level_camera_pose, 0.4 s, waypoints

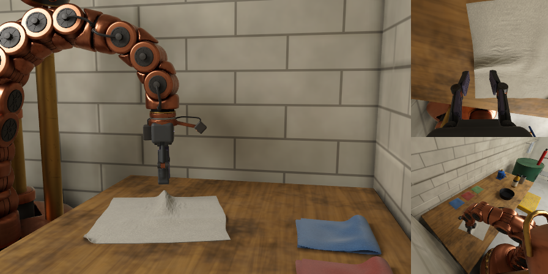R -103 236 934, 0 100 -1, 5 -1 -100, 42. Camera 297, 0 15 99, 100 0 0
R474559484500600499505499400042

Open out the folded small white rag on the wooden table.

R474570484500600497505497400042
